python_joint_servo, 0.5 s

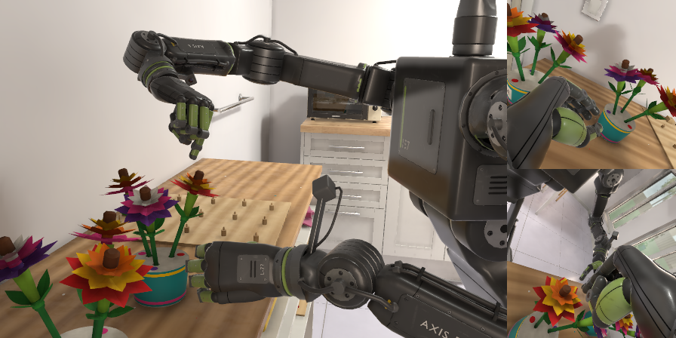R joints 102 20 -97 61 -27 89 75, 485 -19 255, -1 33 -94, -77 60 22, 0, tips 21 44 80, 18 44 123, 6 43 75, -10 40 66, -23 38 60. L joints -4 45 -12 127 43 -28 69, 448 141 130, 30 -87 -40, -95 -25 -16, 11, tips 15 -34 124, 21 -60 125, 4 -60 125, -12 -60 122, -28 -62 109. Torso joints 466. Base. Camera 442 786 419, -7 -97 -23, -100 7 1
right.servo_j([1.775, 0.353, -1.696, 1.063, -0.477, 1.554, 1.317])
right.gripper.move(0.000)
right.move_thumb(0.021, 0.044, 0.080)
right.move_index(0.018, 0.044, 0.123)
right.move_middle(0.006, 0.043, 0.075)
right.move_ring(-0.010, 0.040, 0.066)
right.move_little(-0.023, 0.038, 0.060)
left.servo_j([-0.067, 0.780, -0.206, 2.223, 0.754, -0.487, 1.198])
left.gripper.move(0.011)
left.move_thumb(0.015, -0.034, 0.124)
left.move_index(0.021, -0.060, 0.125)
left.move_middle(0.004, -0.060, 0.125)
left.move_ring(-0.012, -0.060, 0.122)
left.move_little(-0.028, -0.062, 0.109)
torso.move(0.466)
base.move(0.000, 0.000, 0.000)

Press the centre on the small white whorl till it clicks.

right.servo_j([1.835, 0.281, -1.757, 1.045, -0.486, 1.320, 1.657])
right.move_index(0.017, 0.047, 0.124)
right.move_ring(-0.010, 0.040, 0.067)
left.move_index(0.021, -0.059, 0.126)
left.move_ring(-0.013, -0.060, 0.122)
